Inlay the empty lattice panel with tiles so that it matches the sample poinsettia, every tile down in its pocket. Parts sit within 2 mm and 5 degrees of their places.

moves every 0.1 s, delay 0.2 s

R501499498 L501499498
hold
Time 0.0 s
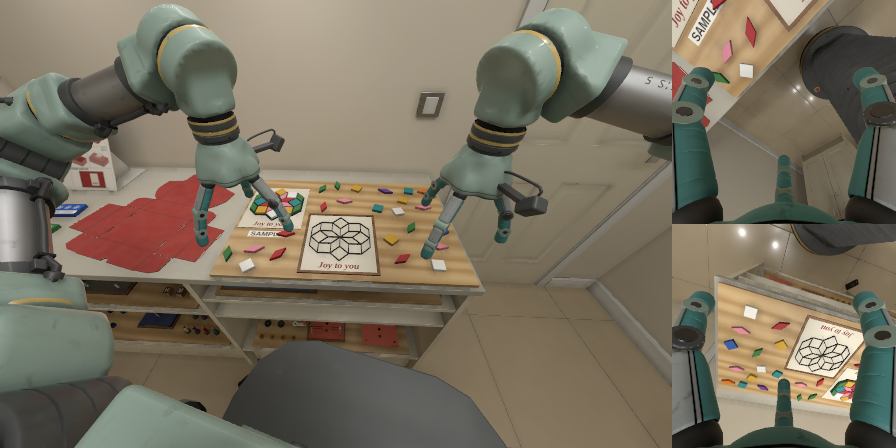C543 R551570326500600500404500528142t500418647i571541647m429541647e608526288 L458569332500600500596500473142t500582647i571459647m429459647e393533320

hold
hold
R500499499 L500498499
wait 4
R502498498 L502500499t500499500i499501500m501500500
R506497493 L508503500500503500500t500491500i492505500m508505500
R513494487 L517508502500506500500t500488500i490506500m510506500
R524490477 L530515505500509500500t500489500i490505500m510506500
R535486468 L542521508500511500500t500492500i490505500m509505500
R542484462 L551526511501512500500t500494500i490505500m510506500
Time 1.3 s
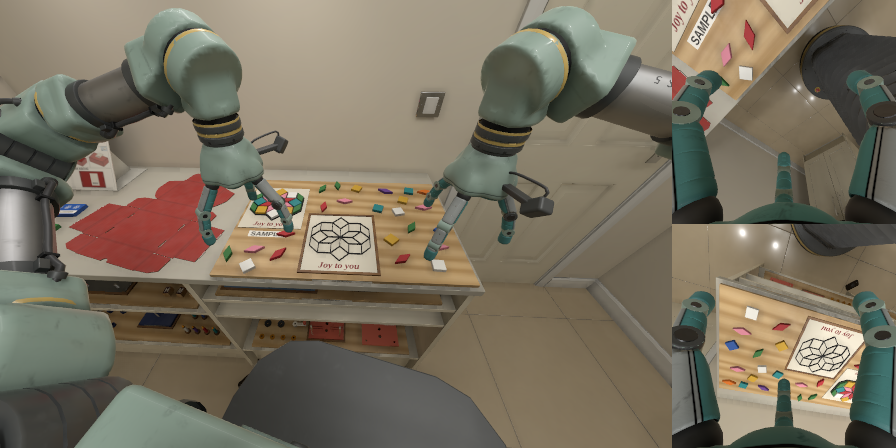C543 R553569323500600500404500528142t500418647i571541647m429541647e612525284 L461571333500600500595500469128t500572647i562464647m438464647e397534323

R545483459 L555529512501513500500t500495500i491506500m510506500
R544482458 L556530512501512500500t500495500i491506500m510505500
R543482458 L555530512500512500500t500493500i490506500m510506500
R539483462 L555530512500512499500t500492500i490506500m510506500
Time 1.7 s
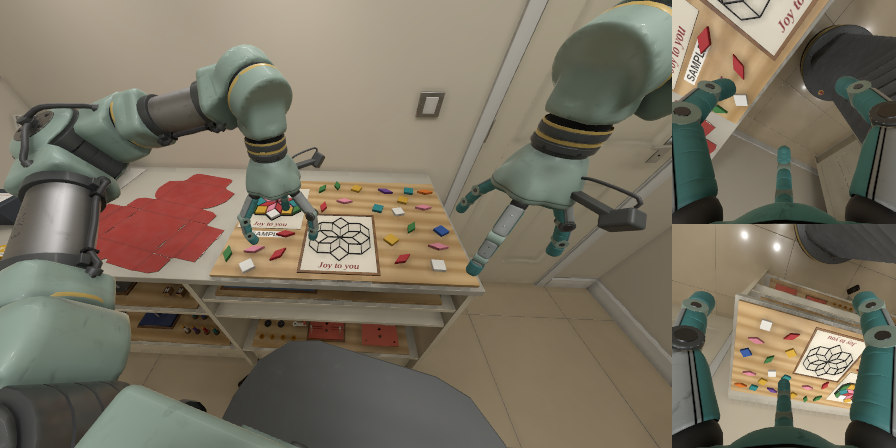C543 R567564311500600500404500528142t500418647i571541647m429541647e623524269 L477580337500600500590500456105t500564647i551470647m449471647e412537333

R535485466 L555530512500513499500t500491500i490506498m510506498
R526489474 L555530512501513499500t500492499i490506493m510506493
R518492482 L555530513501512500500t500492499i490506489m510506489
R509495490 L554530513501512500500t500492500i489506488m511506488e553518509
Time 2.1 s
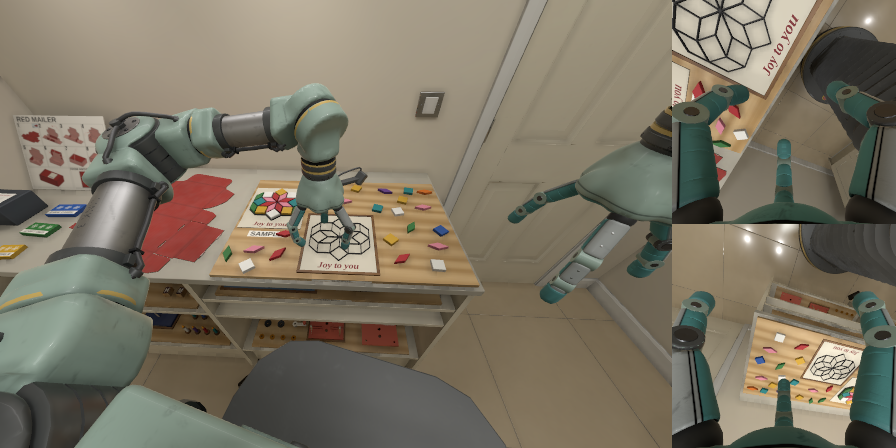C543 R580559299500600500404499528142t500418647i571541647m429541647e631522254 L496591341500600499582500443079t500554647i539478646m461478646e429542340

R503497495 L554530513500512499500t500488494i496502494m504502494e554520506
L554530513500513499500t500488491i496502496m503502496e555521503
L554530513500513499500t500488488m502501498
L553529512501512499500t500490494i497501498
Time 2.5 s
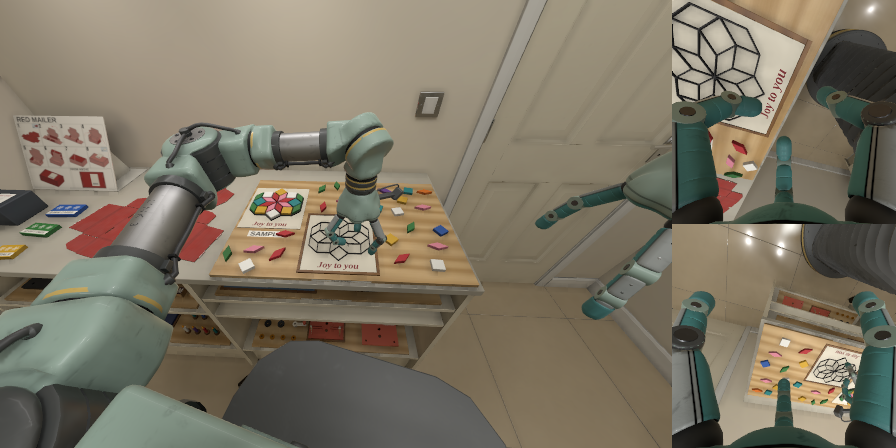C543 R584557295500600500404500528142t500418647i571541647m429541647e632522251 L515601346499600499573500432054t500541643i528484634m472484634e448548342

L553529512501512499500t500491498i489506494m511506494
L549527511501512499500t500502501i499500500m501500500
L543523510501512499500t500501497i502499501m498499501
L532518507501511499500t500501498i501500501m499500501
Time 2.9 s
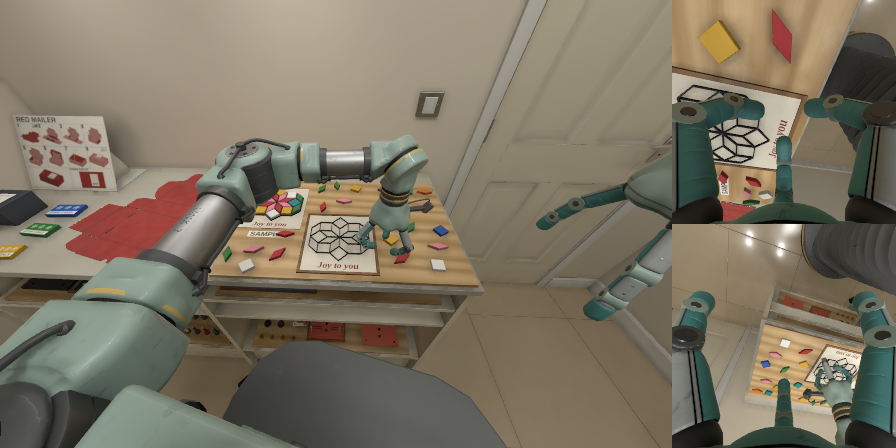C543 R583558295500600500404500528142t500418647i571541647m429541647e632522251 L534612351500600499562500422036t500528635i521487630m478487630e467554340

L521512505501509499500t500493496i491506495m509506495
L511505502t500501500i500501500m501500500
Lt500501500i504497502m496497502
L500499499500501500500
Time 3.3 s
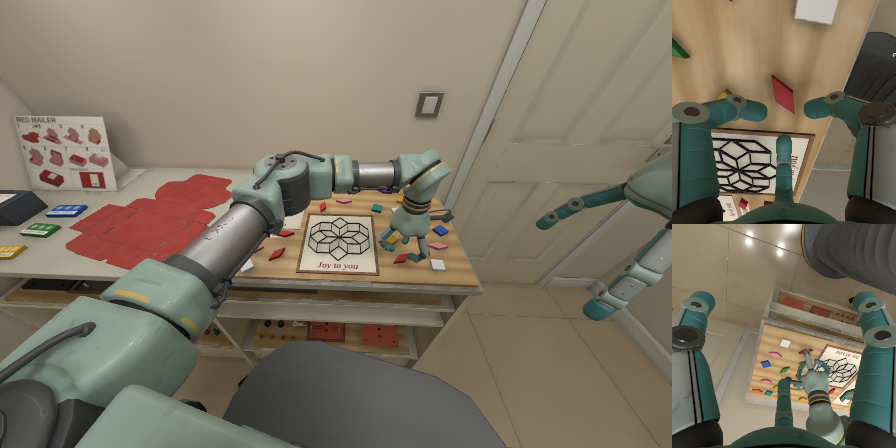C543 R583558295500600500404500528142t500418647i571541647m429541647e631522251 L545619353500600500552500415032t500527632i519489629m481489629e476556337

hold
hold
hold
hold
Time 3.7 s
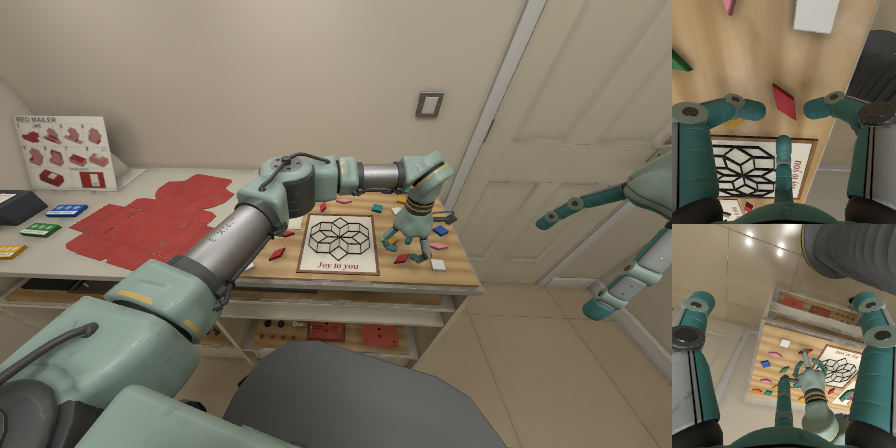C543 R583558295500600500404500528142t500418647i571541647m429541647e632522251 L546619354500600500551500414043t500530633i525485632m475485632e477556337

hold
R498498499 L498498499
R497497499 L497497499
hold
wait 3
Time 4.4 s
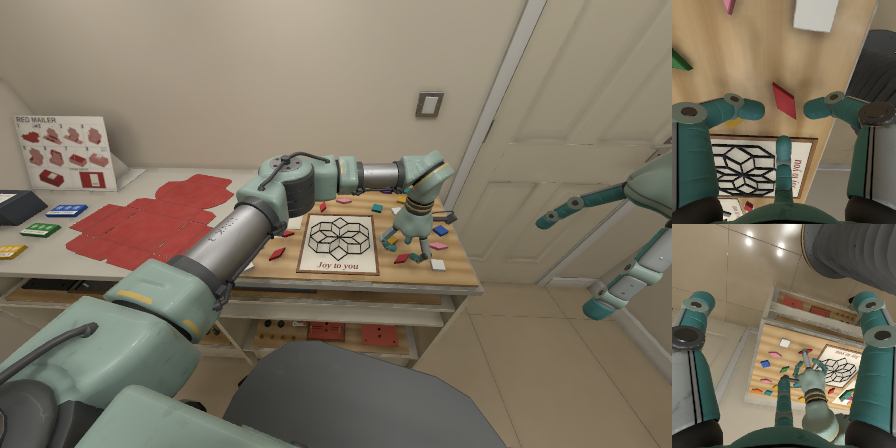C543 R583557295500600500404500528142t500418647i571541647m429541647e631522251 L546619353500600500551500414043t500530633i525485632m475485632e477556337

L499511499500499500500
L498522499500498500500
L498522499
R499499499
L499502499
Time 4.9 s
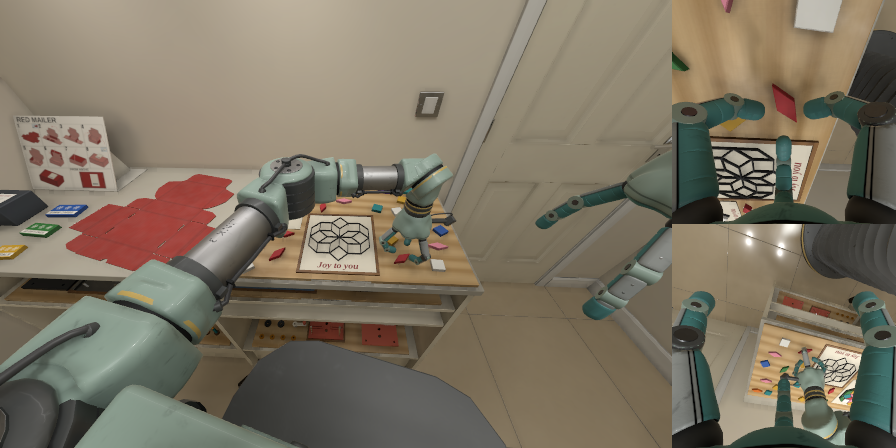C543 R583557295500600500404500528142t500418647i571541647m429541647e631522251 L546623354500600500552500415043t500530633i525485632m475485632e477559337

hold
hold
L499502499t500499499i497502500m503502500
L499506499t500498499i496503500m504503500
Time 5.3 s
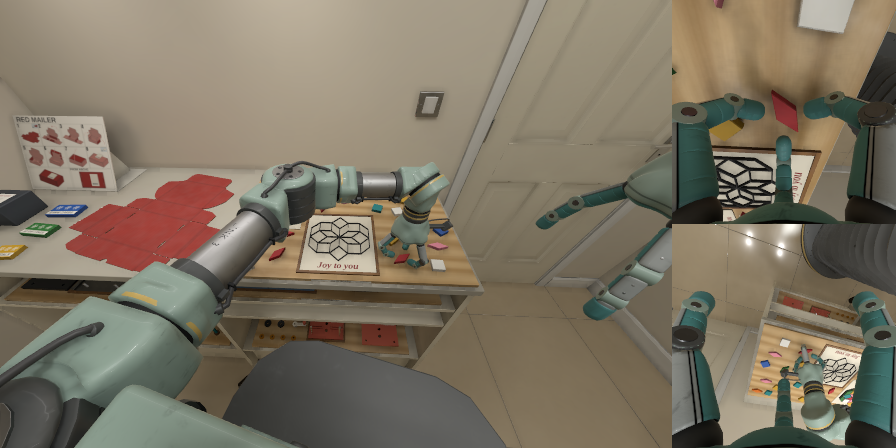C543 R583557295500600500404500528142t500418647i571541647m429541647e632522251 L546625353500600500552500415043t500530633i525485632m475485632e477560337

Lt500497500
Lt500494500i496503500m504503500
Li496502500m504502500
Lt500496500i496502500m504502500
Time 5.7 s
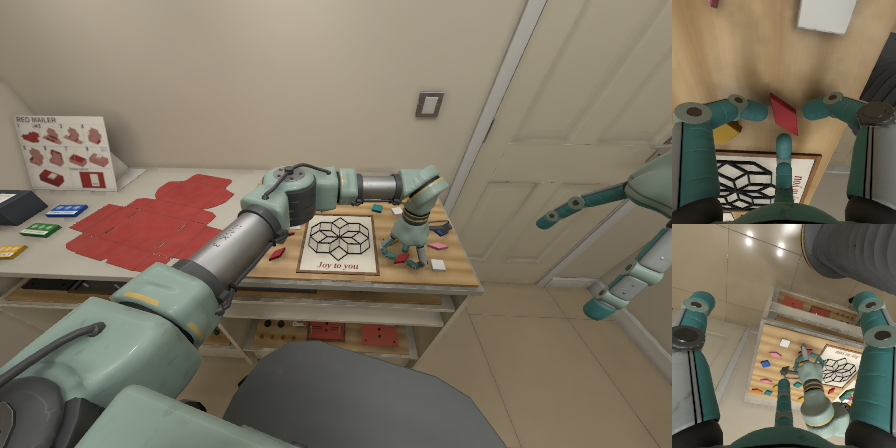C543 R583557295500600500404500528142t500418647i571541647m429541647e632522251 L546627353500600500552500415036t500527632i522488632m478488632e477561337

Lt500497500i496502500m504502500
Lt500497500i496502500m504502500
Lt500496500i496502500m504502500
Lt500499500i496503500m504502500
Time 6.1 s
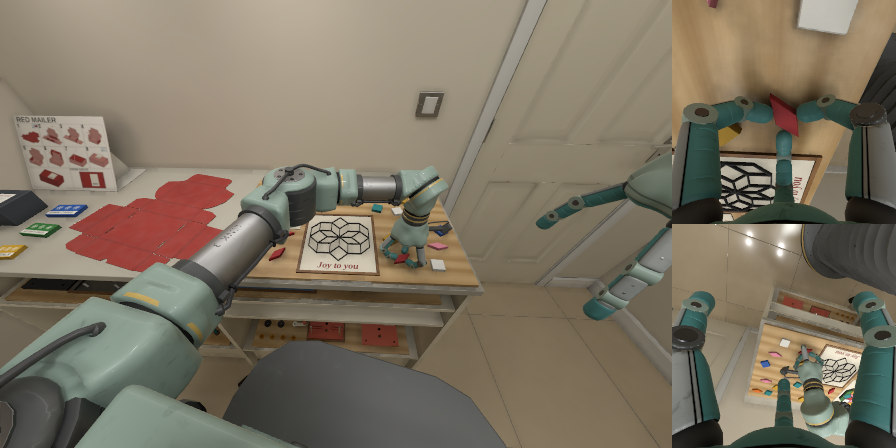C543 R583557295500600500404500528142t500418647i571541647m429541647e632522251 L546627353500600500552500415025t500522632i517490632m483490632e477561337

Lt500499499i498502498m502502498
hold
hold
hold
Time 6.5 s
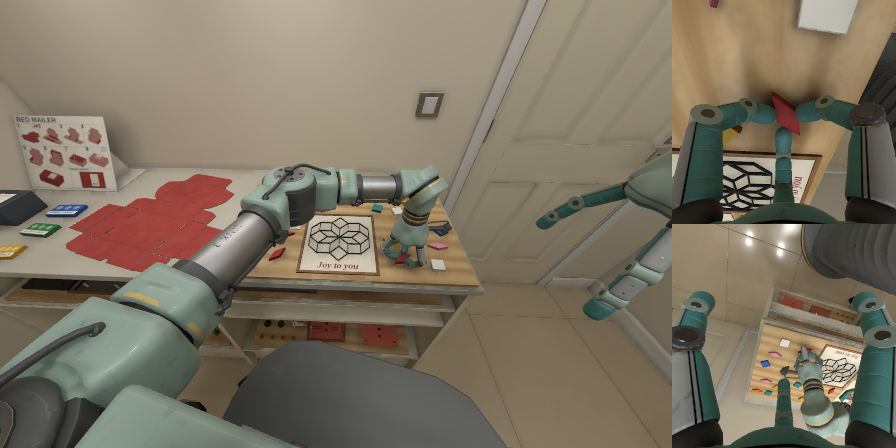C543 R583557295500600500404500528142t500418647i571541647m429541647e632522251 L546627354500600500552500415022t500522633i515491632m485491632e477561337

L498494499
L497488500
L492482504500501500500
L485480508500503500500
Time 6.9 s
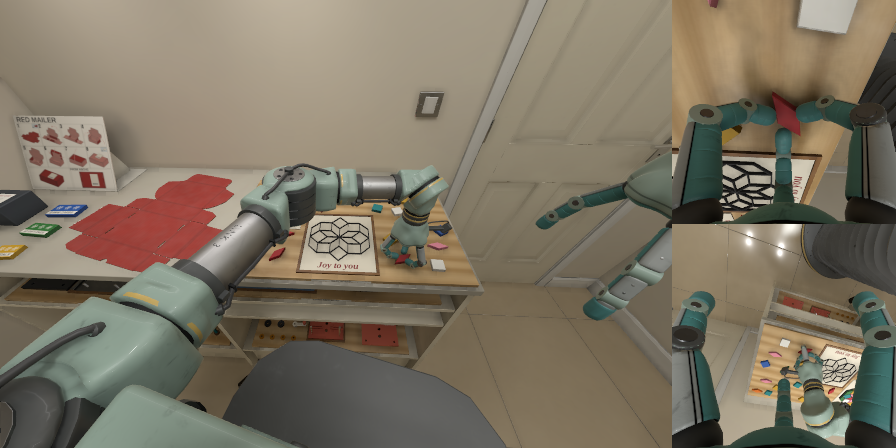C543 R583557295500600500404500528142t500418647i571541647m429541647e632522251 L545626354500600500552500415022t500522633i515491632m485491632e477560337

L473481516500504500500e480490507
L463483523500505500500e470492507
L455488529500506500500i500502500m500502500
L452489531500507500500
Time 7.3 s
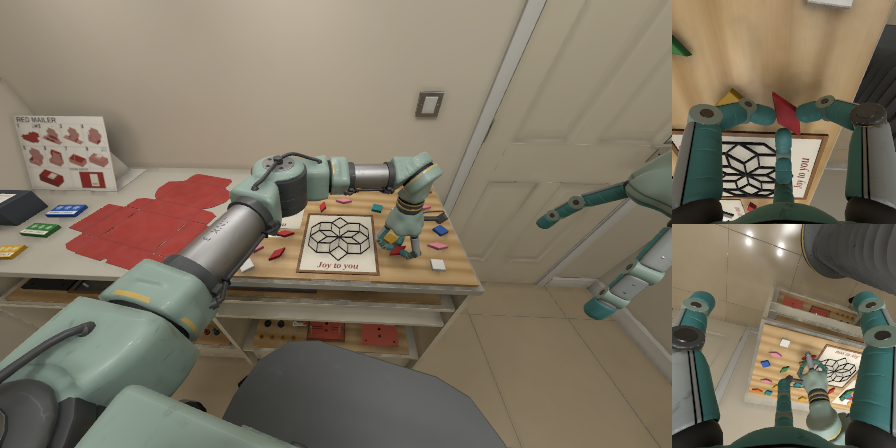C543 R583556295500600500404500528142t500418647i571541647m429541647e631521251 L538619358500600500549500413022t500522633i515491632m485491632e470556339

L450497532500507500500
L451502531500506500500
L454508529500506500500
L459510526500506500500
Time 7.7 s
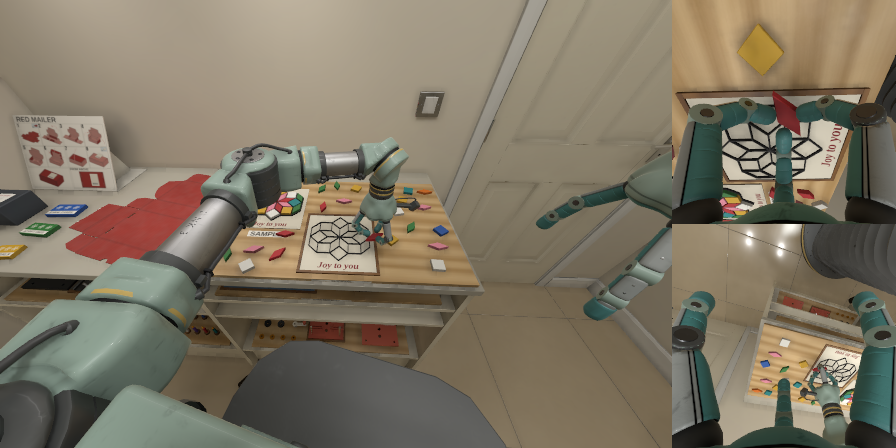C543 R583557295500600500404500528142t500418647i571541647m429541647e632522251 L522618369500600500542500409022t500522633i515491632m485491632e458554342

L469511519500506500500
L478508513500505500500
L488505506
Lt500497498
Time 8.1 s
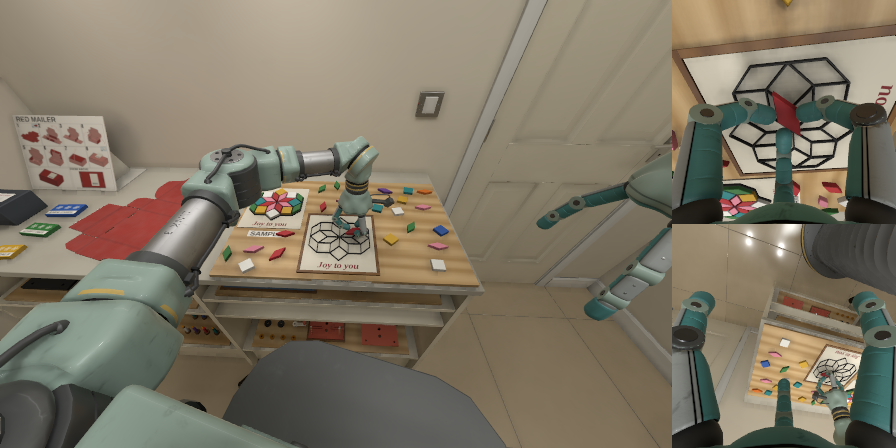C543 R583557295500600500404500528142t500418647i571541647m429541647e632522251 L511622377500600499535500406022t500522633i515491632m485491632e450555342

hold
hold
L499500500
L499502501500499500500
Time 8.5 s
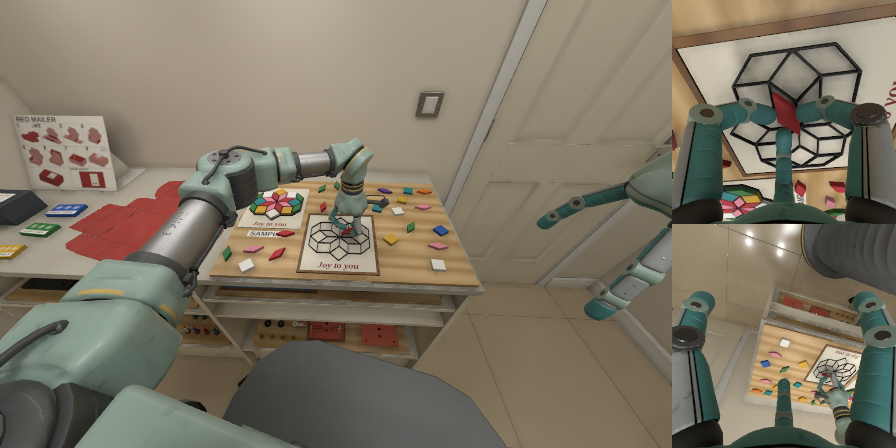C543 R583557295500600500404500528142t500418647i571541647m429541647e632522251 L510623378500600500534500406022t500522633i515491632m485491632e449556342

L499505501
L499507500
hold
hold
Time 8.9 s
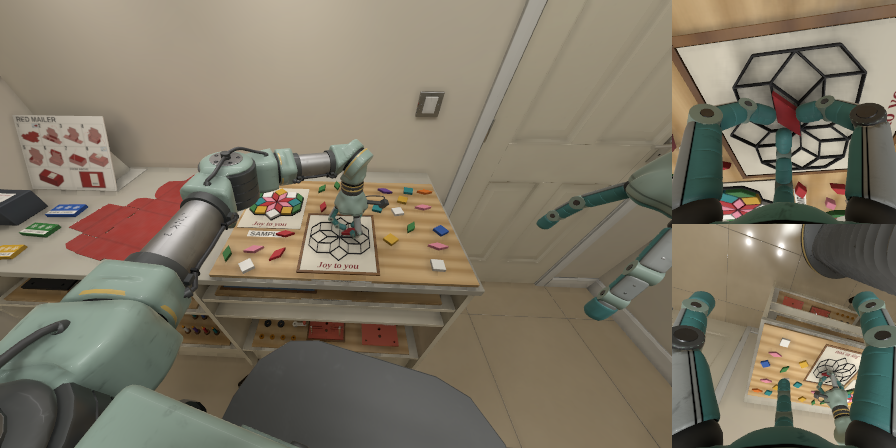C543 R583557295500600500404500528142t500418647i571541647m429541647e632522251 L510624379500600499535500406022t500522633i515491632m485491632e450557342

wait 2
Lt500499500i500501500m500501500
L498497499t500499500i499500500m501500500
L498493499t500502500i501499500m499499500
L500488499t500503500i503498500m497498500
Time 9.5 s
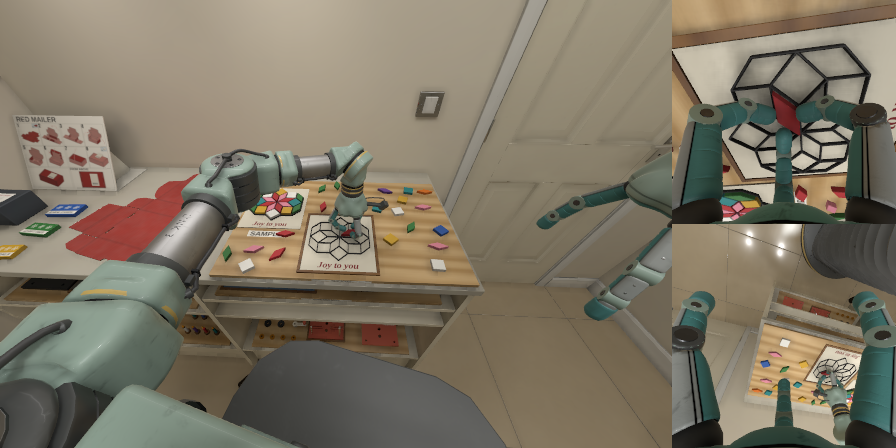C543 R583557295500600500404500528142t500418647i571541647m429541647e632522251 L510625379500600500535500406023t500522633i515491632m485491633e450557342

L506483497501497500500t500505500i506497500m494497500
L515481495501494500500t500509501i511494500m489494500
L528486493500490499500t500507500
Re499499502 L539493491500488499500e539504496
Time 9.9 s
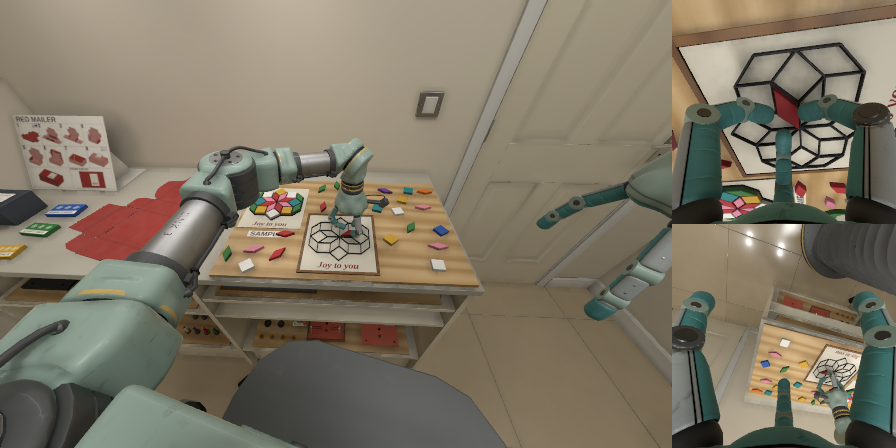C543 R583557295500600500404500528142t500418647i571541647m429541647e632522251 L511621378500600500537500407031t500526633i519489632m481489633e451554342

L548502489500487500500e548510493
L551508488500487500500
L548512488500487500500
L542513490501487500500
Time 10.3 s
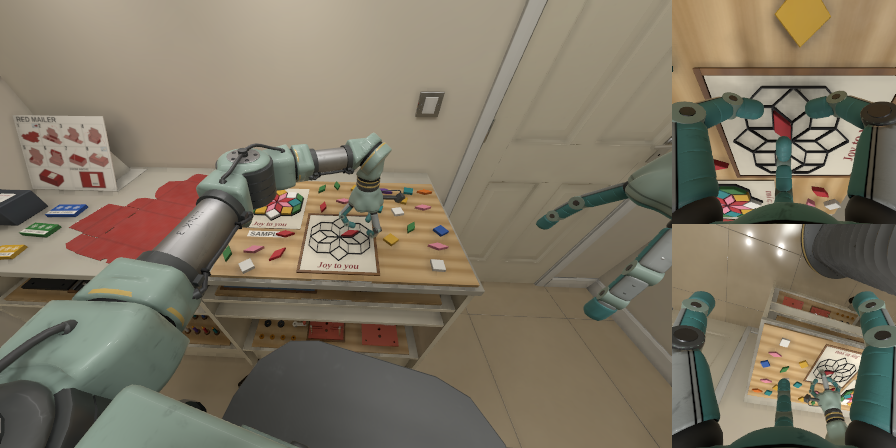C543 R583557295500600500404500528142t500418647i571541647m429541647e632522251 L524620376500600500549500413047t500532633i527484633m473484633e465556340

L532511492501489500500
L521508494501491500500
L511504496500494499500
hold
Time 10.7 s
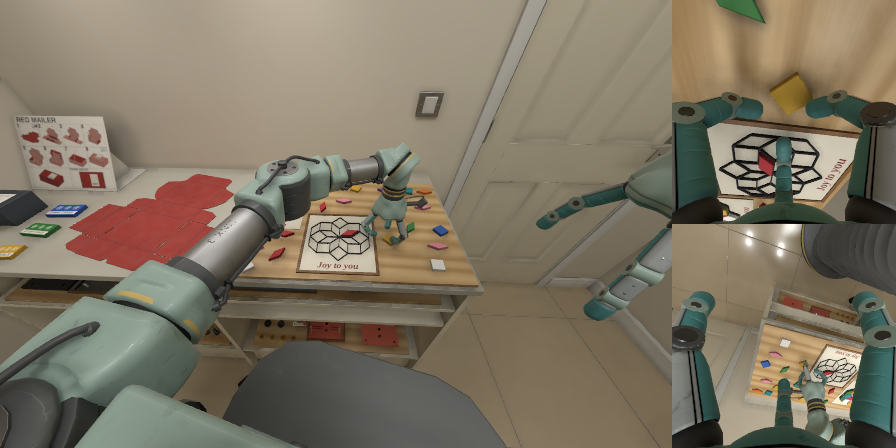C543 R583557295500600500404500528142t500418647i571541647m429541647e631522251 L538624373499600500561500421047t500532633i527484633m473484633e478559337

hold
hold
hold
L498502499t500496500i496502500m503502500
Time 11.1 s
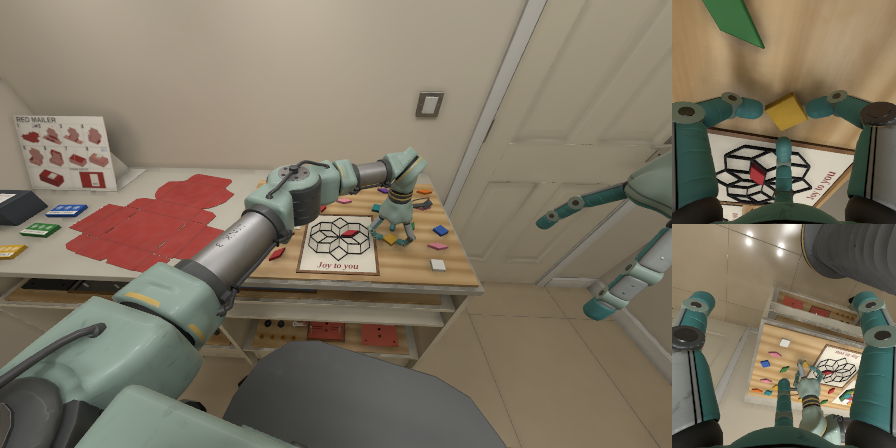C543 R583557295500600500404500528142t500418647i571541647m429541647e632522251 L541625372500600500564500423047t500532633i527484633m473484633e480560336

L498505499t500495500m504503500
L498505500500499500500t500496500i496503500m504503500
Lt500494500i496503500m504503500
Lt500495500i496503500m504502500
Lt500500499i499500500m501500500
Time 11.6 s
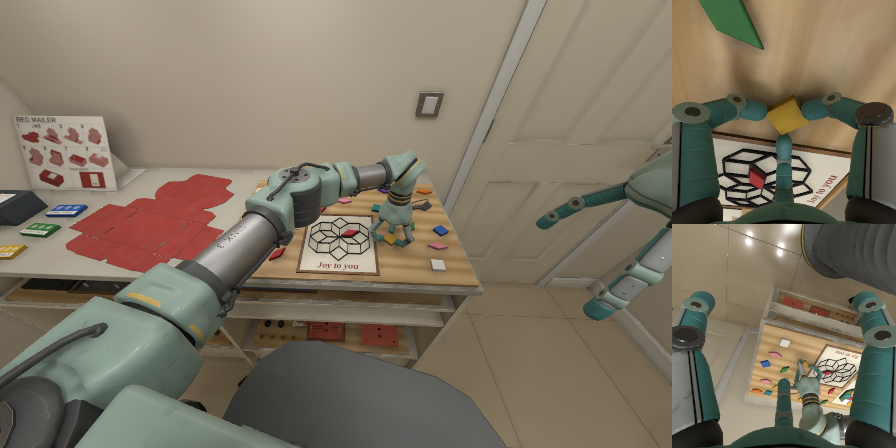C543 R583557295500600500404500528142t500418647i571541647m429541647e632522251 L541627372500600500565500424037t500527633i523487633m477487633e480561336

Lt500499498i497501498m503502498
L498500499
hold
L498498498
L498493498
L498488498
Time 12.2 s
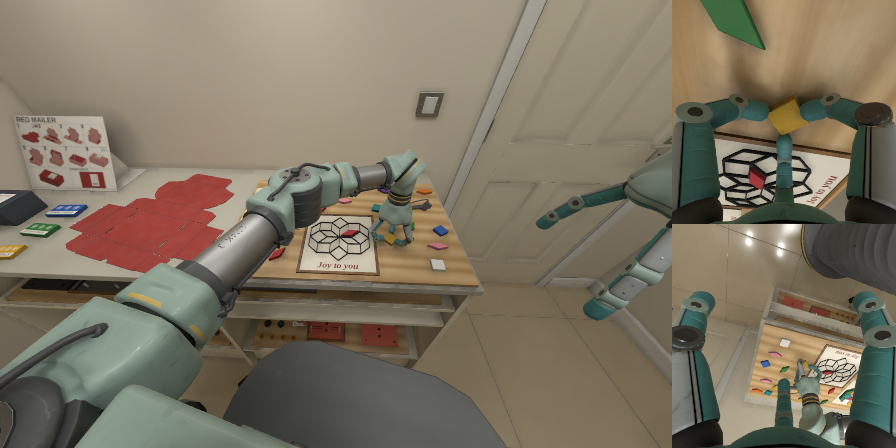C543 R583557295500600500404500528142t500418647i571541647m429541647e632522251 L541627372500600500565500424036t500526632i522487632m477487633e480561336

L495482497501495500500
L490480496500490500500
L482481493500484500500
L474483491500481500500
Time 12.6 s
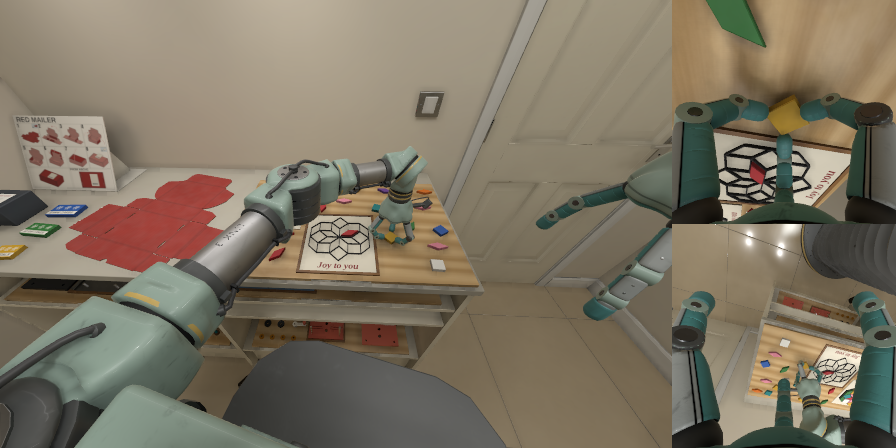C543 R583557295500600500404500528142t500418647i571541647m429541647e631522251 L540624372500600500567500426036t500526632i522487632m477487633e478558337

L470487489500479500500
L467490489500478500500
L467494488500478500500e465504507
L467497488500478500500e465508505
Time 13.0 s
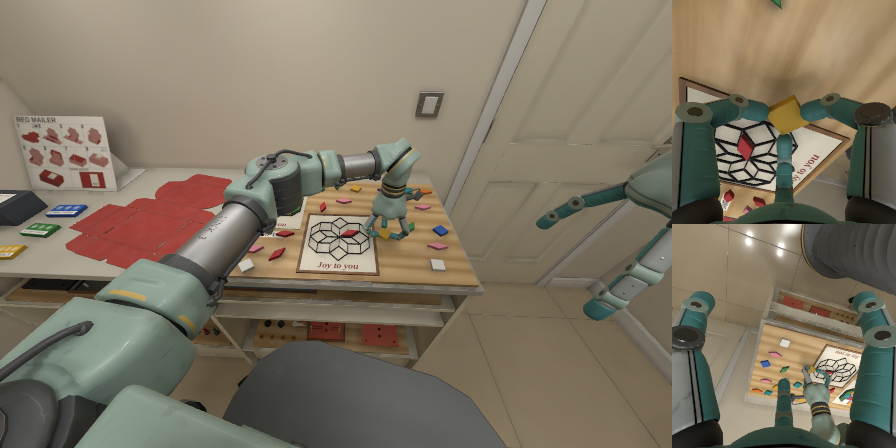C543 R583557295500600500404500528142t500418647i571541647m429541647e632522251 L532618369500600500582500442036t500526632i522487632m477487633e466556340

L468501488500478500500
L468504488499478500500
L470508489499478500500
L473511490499479500500
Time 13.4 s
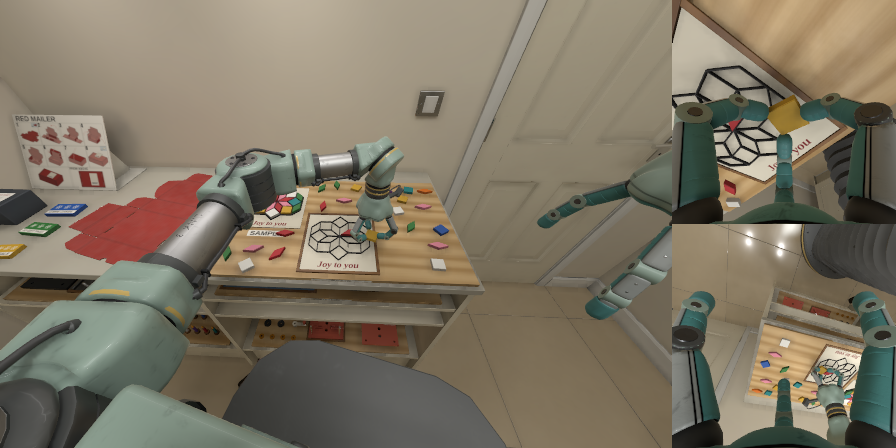C543 R583557295500600500404500528142t500418647i571541647m429541647e632522251 L521618366500600501594500466036t500526632i522487632m477487633e453558342

L479510492500481500500
L486508495500485500500
L492505497500490500500
L496502498
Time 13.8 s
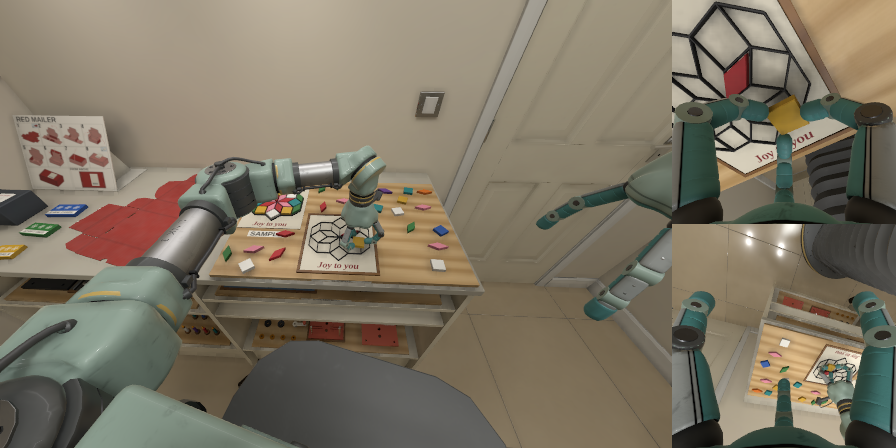C543 R583557295500600500404500528142t500418647i571541647m429541647e632522251 L513621363500600500599500489036t500526632i522487632m477487633e445563342

hold
hold
hold
L499500500500501500500t500499500m504501498
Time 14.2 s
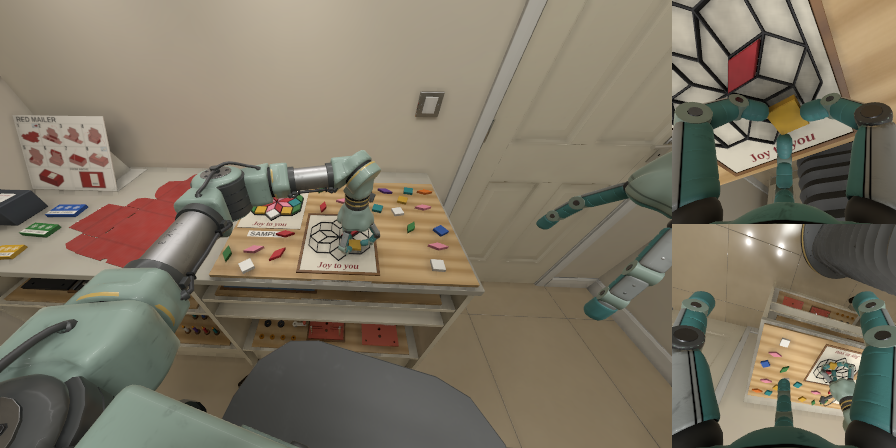C543 R583557295500600500404500528142t500418647i571541647m429541647e632522251 L512623362500600500600500496036t500526632i522487632m477487633e444563342

L499502500
L499505500
L499507500
hold
Li496501498
